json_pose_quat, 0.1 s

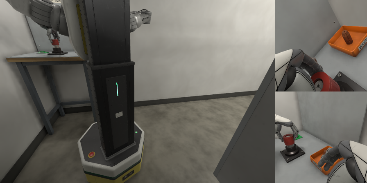R 484 -80 1053, -8 59 -81, 99 16 2, 66, tips 12 10 134, 25 92 135, 7 92 135, -11 44 71. L 668 226 993, 0 1 -100, -75 66 0, 49, tips 13 -18 134, 26 -82 135, 7 -84 135, -11 -77 132. Base. Camera -693 218 1022, 74 -51 -43, -56 -83 1
{"right": {"position": [0.484, -0.080, 1.053], "rotation": [0.232, -0.612, -0.727, -0.207], "gripper": 0.066, "thumb": [0.012, 0.010, 0.134], "index": [0.025, 0.092, 0.135], "middle": [0.007, 0.092, 0.135], "ring": [-0.011, 0.044, 0.071]}, "left": {"position": [0.668, 0.226, 0.993], "rotation": [0.004, -0.409, 0.912, 0.004], "gripper": 0.049, "thumb": [0.013, -0.018, 0.134], "index": [0.026, -0.082, 0.135], "middle": [0.007, -0.084, 0.135], "ring": [-0.011, -0.077, 0.132]}, "base": [0.000, 0.000, 0.000]}

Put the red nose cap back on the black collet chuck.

{"right": {"position": [0.485, -0.078, 1.052], "rotation": [0.232, -0.612, -0.727, -0.206]}, "left": {"position": [0.670, 0.226, 0.991], "rotation": [0.000, -0.240, 0.971, 0.003], "gripper": 0.034, "thumb": [0.013, -0.058, 0.122], "index": [0.022, -0.058, 0.130], "middle": [0.007, -0.071, 0.132]}}
